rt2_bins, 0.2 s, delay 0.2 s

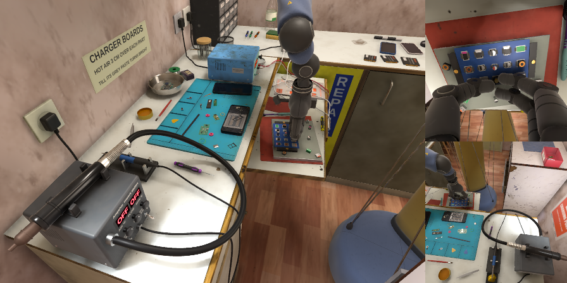R 465 -348 792, -8 0 -100, -59 -81 5, 2, tips 0 -14 159, 15 13 161, -15 8 159. Base. Camera 943 228 1382, -21 -72 -66, -95 31 -4

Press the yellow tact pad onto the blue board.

0 128 128 126 128 128 129 255 128 128 128 128 128 128 128 128 128 128 128 128
